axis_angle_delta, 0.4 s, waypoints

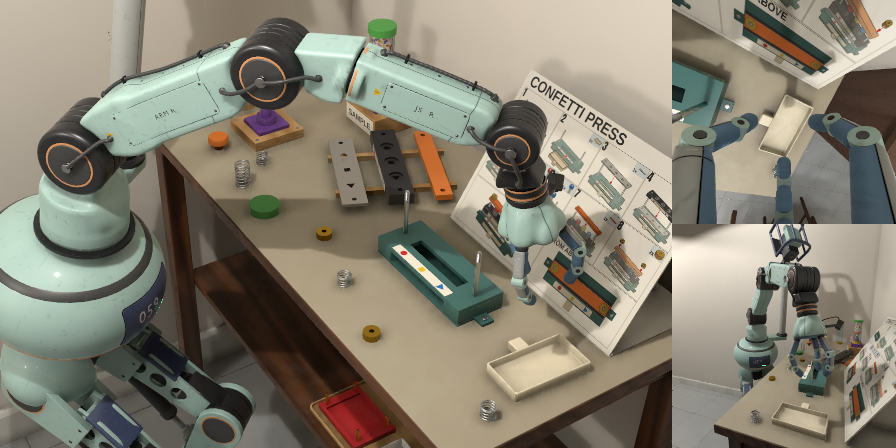R 685 45 916, 23 5 -97, 72 -68 13, 64, tips 0 -42 147, 34 20 146, -34 20 146. Camera 811 -1180 1895, -28 76 -59, 94 34 0

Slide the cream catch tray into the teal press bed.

position: -0.9 -2.0 -7.4; rotation: -0.29 0.95 0.12 11.2; gripper: 6.8; thumb: 0.0 -0.1 0.0; index: 0.2 0.2 0.0; middle: -0.2 0.1 0.0
